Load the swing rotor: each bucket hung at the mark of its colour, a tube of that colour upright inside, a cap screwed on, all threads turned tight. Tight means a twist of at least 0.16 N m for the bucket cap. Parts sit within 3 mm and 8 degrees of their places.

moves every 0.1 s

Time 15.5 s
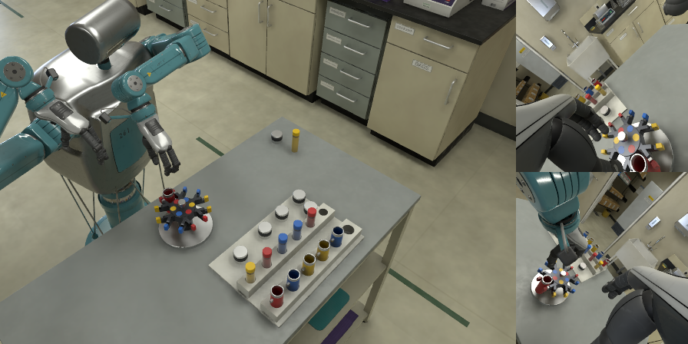C545 R396675443500600500591500458096t515488623i521606624m504606625e341674410 L437701457500600500426500567040t515481624i521426625m504426625e452656540

B503508477
B504511467
B506515459
B508518451
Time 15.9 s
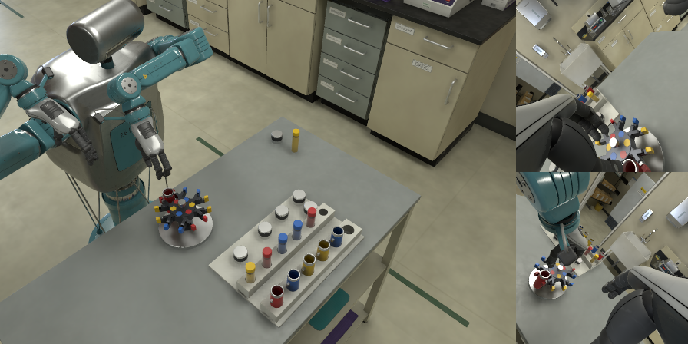C545 R390675444500600500586500449096t515488623i521606624m504606625e332674416 L432701454500600500433500574040t515481624i521426625m504426625e455656535

B509520444
B509522437
B510524432
B511525427
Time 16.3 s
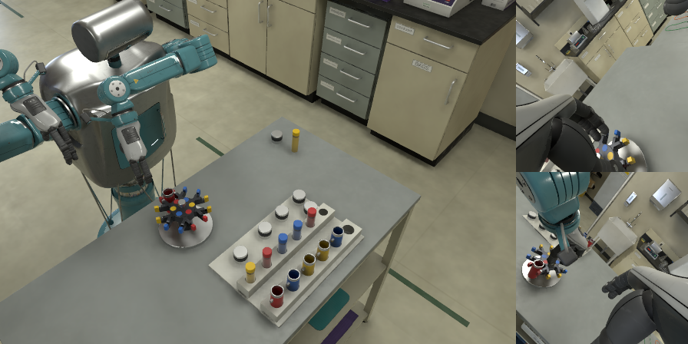C545 R378675447500600500575500434096t515488623i521606624m504606625e316674430 L421701449500600500448500585040t515481624i521426625m504426625e459656524

B512526424
B513527421
B513528420
B513528420
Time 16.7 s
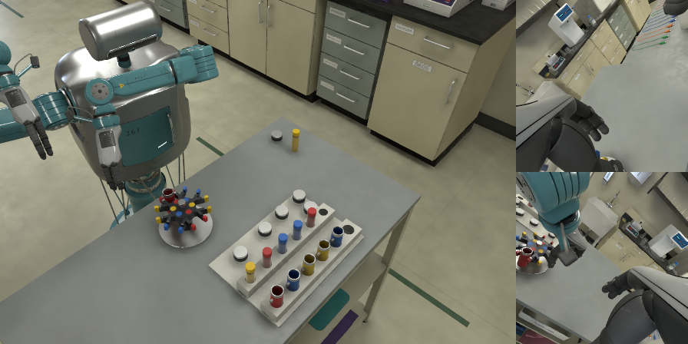C545 R364675454500600500557500418096t515488623i521606624m504606625e300674452 L407701445500600500470500595040t515481624i521426625m504426625e461656509

B512527422
B512526424
B511525427
B511524432
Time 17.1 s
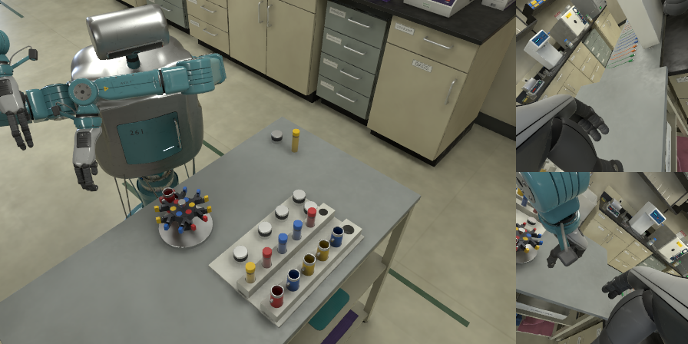C545 R353675464500600500536500407096t515488623i521606624m504606625e289674477 L392701445500600500493500600040t515481624i521426625m504426625e460656495

B510522438
B508520444
B507517451
B506514459
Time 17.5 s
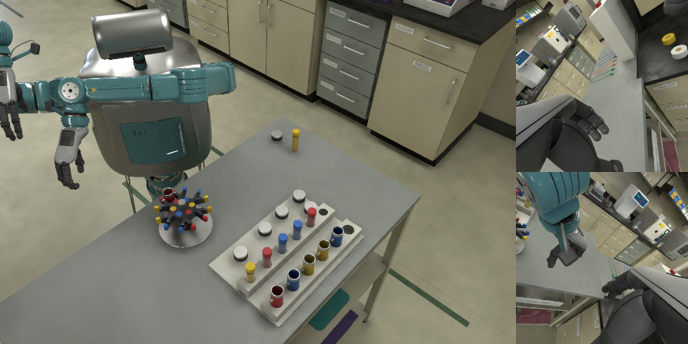C545 R346675472500600500519500402096t515488623i521606624m504606625e286674497 L382701447500600500510500599040t515481624i521426625m504426625e457656485

B505511468
B503508477
B501505487
hold
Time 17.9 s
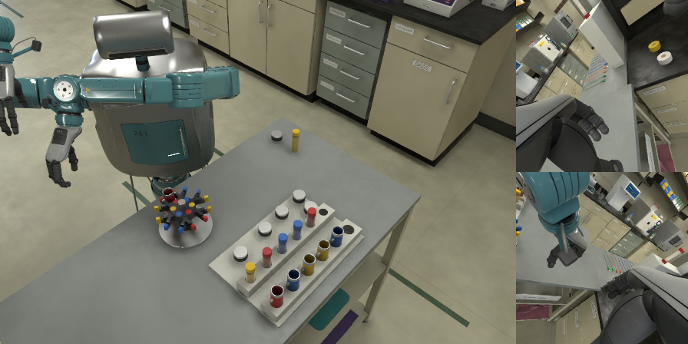C545 R343675476500600500512500401096t515488623i521606624m504606625e285674505 L377701449500600500518500598040t515481624i521426625m504426625e455656480

hold
hold
hold
hold
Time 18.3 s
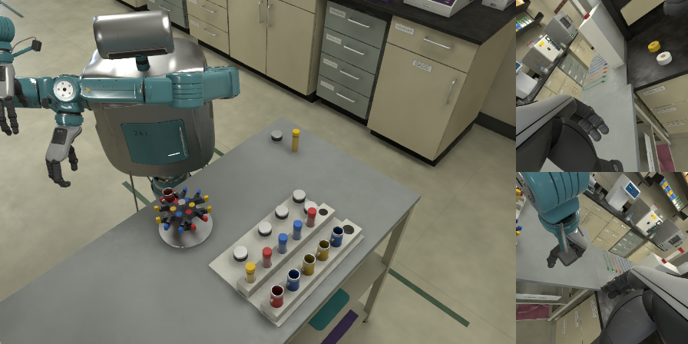C545 R343675477500600500512500401096t515488623i521606624m504606625e285674505 L377701449500600500518500598040t515481624i521426625m504426625e455656480

L512502494t500499500m500501500
L524504488500499500500
L537505482500497500500
L544506479500496500500
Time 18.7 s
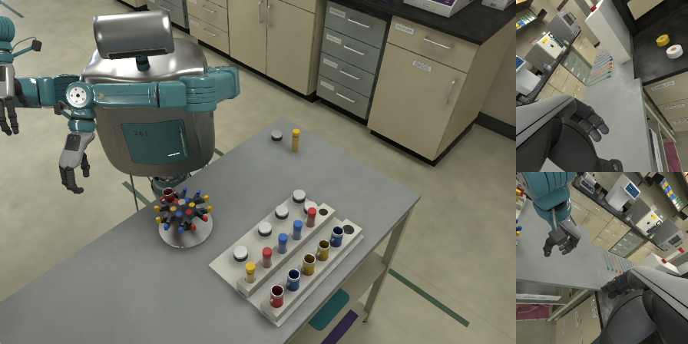C545 R343675477500600500512500401096t515488623i521606624m504606625e285674505 L389703443500600500515500599039t515480624i521426625m504426625e464657478

L548507477500495500500e540502495
L550508476500495500500
L550507476500495500500
L550508475501495499500
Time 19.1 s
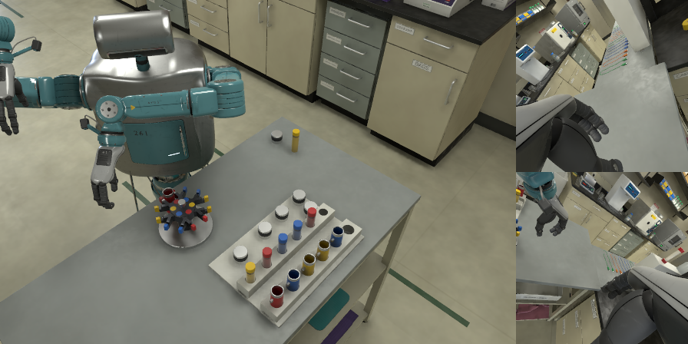C545 R343675477500600500512500401096t515488623i521606624m504606625e285674505 L410706433500600500508500600039t515480624i521426625m504426625e482659476

L550508475501495499500
L550507475500495500500e536507505
L550508476500495500500
L550507476500495500500
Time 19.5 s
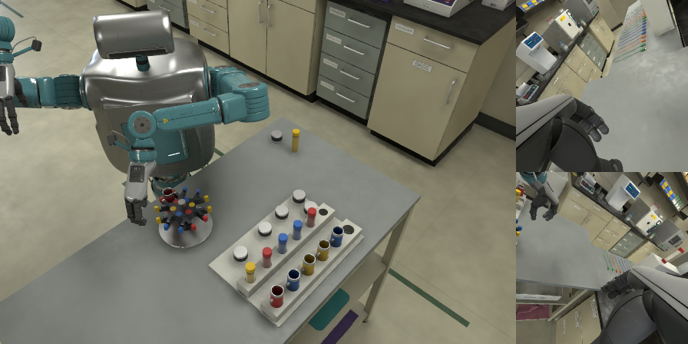C545 R343675477500600500512500401096t515488623i521606624m504606625e285674505 L431710423500600500501500600039t515480624i521426625m504426625e497663478

L550508475500494500500
L550508475500494499500
L550508476500495499500e524508509
L551509476500495500500e521508508
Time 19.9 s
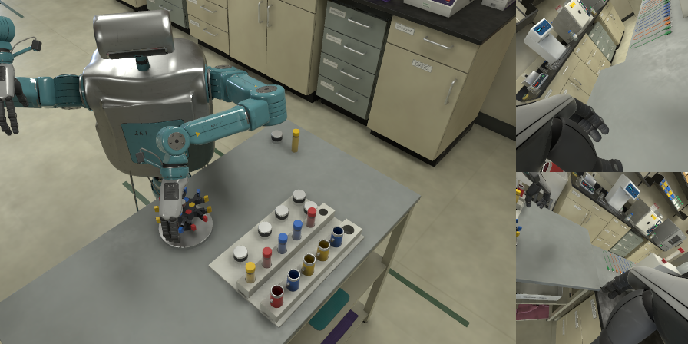C545 R343675477500600500512500401096t515488623i521606624m504606625e285674505 L453713412500600500493500600039t515480624i521426625m504426625e509668481

L551509476499495500500e519510507
L550509475499495500500e516510506
L550508475500495500500
L550509476500495500500
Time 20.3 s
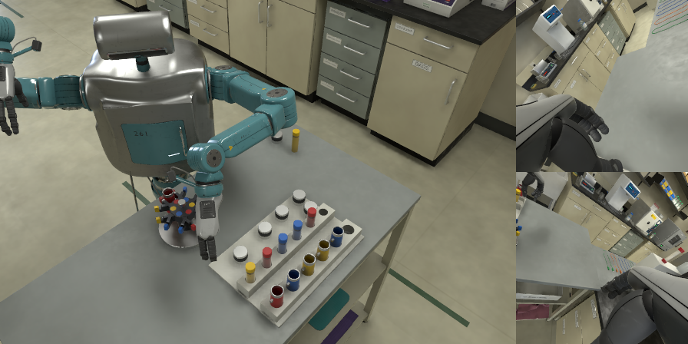C545 R343675477500600500512500401096t515488623i521606624m504606625e285674505 L475717402500600501485499599039t515480624i521426625m504426625e516672484

L550509476499495500500
L550510476499495499500
L550510475500495499500
L549511476500495500500e496508496
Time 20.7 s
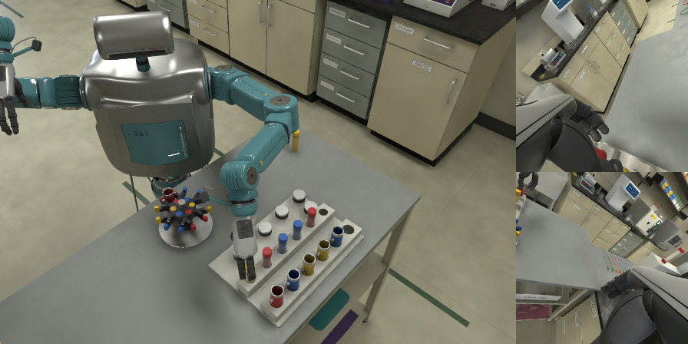C545 R343675477500600500512500401096t515488623i521606624m504606625e285674505 L496721392500600501478499598039t515480624i521426625m504426625e518678484

L546511477499495500500
L542511479499495500500
L533511484499496499500
L522511489499497499500
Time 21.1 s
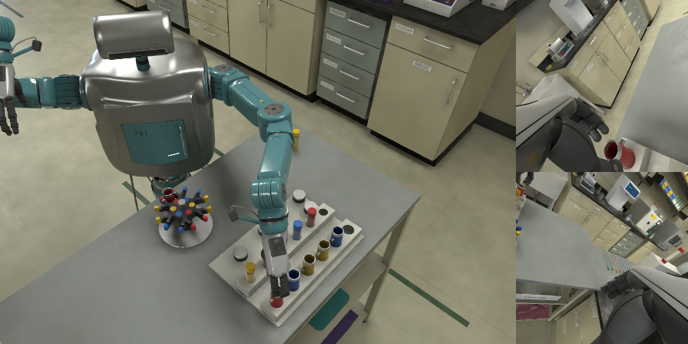C545 R343675476500600500512500401096t515488623i521606624m504606625e285674505 L513726384500600500472500596039t515480624i521426625m504426625e513682480

L511506494
hold
L500500499500500500500
hold
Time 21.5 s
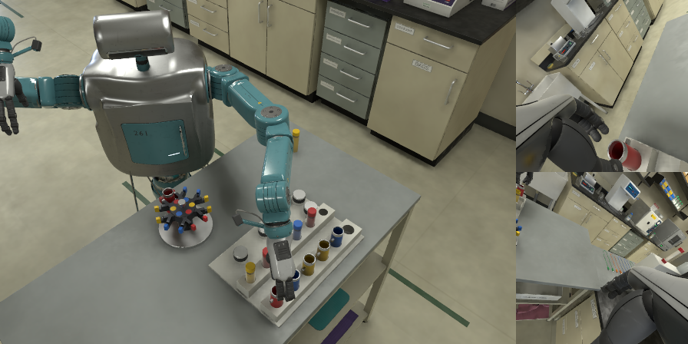C545 R343675477500600500512500401096t515488623i521606624m504606625e285674505 L515727383500600500471500596039t515480624i521426625m504426625e512683479

hold
L499507500
L498514501t500498500i500503500m500502500
L499515500t500496500i500505500m500504500
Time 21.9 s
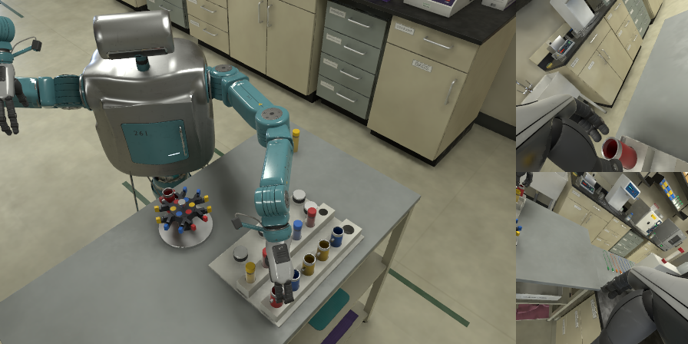C545 R343675477500600500512500401096t515488623i521606624m504606625e285674505 L514731383500600500471500596036t515479624i521427625m504428625e512685479

L500510500t500496500i500505500m500504500
L500505500t500496500i500505500m500504500
Lt500496500i500505500m500504500
Lm500504500
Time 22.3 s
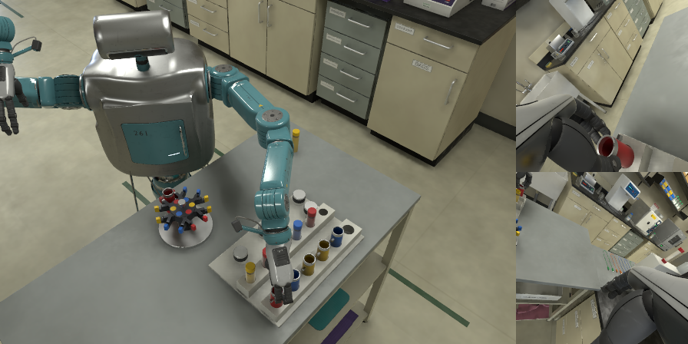C545 R343675477500600500512500401096t515488623i521606624m504606625e285674505 L514733383500600500471500596027t515475624i522433626m504433625e512686479

Lm501500500
Lt501488497i499508498m500502499
Lt502479494i499513496m500505498
L500499500t502479494i499514496
L500496500i499515495m500507498
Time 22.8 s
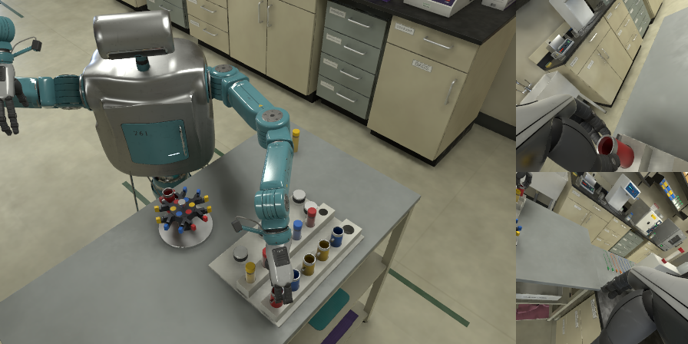C545 R343675477500600500512500401096t515488623i521606624m504606625e285674505 L514733383500600500471500596024t516473624i521433626m504434625e512686479

L500486500
L500475500t501483495i499514496
L500463500t501483495i499513496m501505498
L498455502500501500500
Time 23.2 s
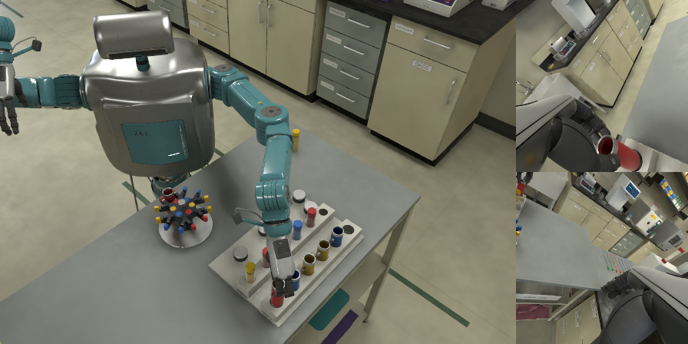C545 R344675477500600500512500401096t515488623i521606624m504606625e285674505 L514723383500600500471500596024t515473624i521434625m504434625e511682479

L489457510t501484495i500512496e504476508
L480465520t501484496i500512497m500505499e516475515
L472476529
L466484534
